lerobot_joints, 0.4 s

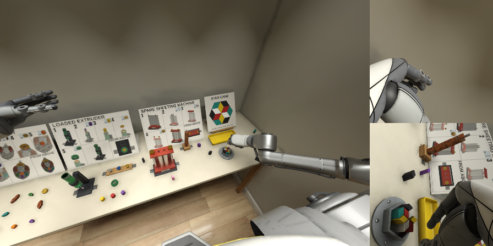R joints -5 79 -36 114 16 -18 11, 509 -474 93, 40 -31 -86, 64 77 2, 9, tips 16 33 134, 17 69 136, 7 47 80, -11 43 71. L joints 10 66 -3 134 37 -32 132, 598 288 516, 44 -90 -1, -89 -44 12, 104, tips 9 10 133, 25 -112 135, 7 -113 135, -11 -113 131. Torso joints 844. Base. Camera 134 -25 730, 71 -23 -67, -30 -95 0
{"right_j1.pos": -4.8, "right_j2.pos": 78.6, "right_j3.pos": -36.0, "right_j4.pos": 114.0, "right_j5.pos": 15.5, "right_j6.pos": -18.3, "right_j7.pos": 11.2, "right_grip.pos": 8, "right_thumb_x.pos": 15.7, "right_thumb_y.pos": 33.0, "right_thumb_z.pos": 133.9, "right_index_x.pos": 16.5, "right_index_y.pos": 69.0, "right_index_z.pos": 135.6, "right_middle_x.pos": 7.0, "right_middle_y.pos": 46.8, "right_middle_z.pos": 79.7, "right_ring_x.pos": -10.7, "right_ring_y.pos": 43.1, "right_ring_z.pos": 71.3, "left_j1.pos": 9.6, "left_j2.pos": 66.3, "left_j3.pos": -3.0, "left_j4.pos": 134.2, "left_j5.pos": 37.2, "left_j6.pos": -32.0, "left_j7.pos": 132.5, "left_grip.pos": 100, "left_thumb_x.pos": 8.8, "left_thumb_y.pos": 9.9, "left_thumb_z.pos": 133.1, "left_index_x.pos": 24.9, "left_index_y.pos": -112.5, "left_index_z.pos": 134.8, "left_middle_x.pos": 6.5, "left_middle_y.pos": -112.5, "left_middle_z.pos": 135.3, "left_ring_x.pos": -11.4, "left_ring_y.pos": -113.2, "left_ring_z.pos": 131.3, "t1.pos": 844.5, "forward.pos": 0.0, "left.pos": 0.0, "turn_left.pos": 0.0}

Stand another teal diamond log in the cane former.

{"right_j1.pos": -12.6, "right_j2.pos": 78.4, "right_j3.pos": -26.1, "right_j4.pos": 107.5, "right_j5.pos": 15.9, "right_j6.pos": -19.8, "right_j7.pos": 17.9, "right_grip.pos": 9, "right_thumb_x.pos": 15.3, "right_thumb_y.pos": 33.6, "right_thumb_z.pos": 133.9, "right_index_x.pos": 16.4, "right_index_y.pos": 69.1, "right_index_z.pos": 135.6, "right_middle_x.pos": 6.2, "right_middle_y.pos": 47.0, "right_middle_z.pos": 79.5, "right_ring_x.pos": -10.7, "right_ring_y.pos": 43.1, "right_ring_z.pos": 71.4, "left_j1.pos": 9.7, "left_j2.pos": 66.2, "left_j3.pos": -3.0, "left_j4.pos": 134.1, "left_j5.pos": 37.2, "left_j6.pos": -32.1, "left_j7.pos": 132.5, "left_grip.pos": 100, "left_thumb_x.pos": 8.8, "left_thumb_y.pos": 9.9, "left_thumb_z.pos": 133.1, "left_index_x.pos": 24.9, "left_index_y.pos": -112.5, "left_index_z.pos": 134.8, "left_middle_x.pos": 6.5, "left_middle_y.pos": -112.5, "left_middle_z.pos": 135.3, "left_ring_x.pos": -11.4, "left_ring_y.pos": -113.2, "left_ring_z.pos": 131.3, "t1.pos": 844.4, "forward.pos": 0.1, "left.pos": 0.1, "turn_left.pos": 0.0}
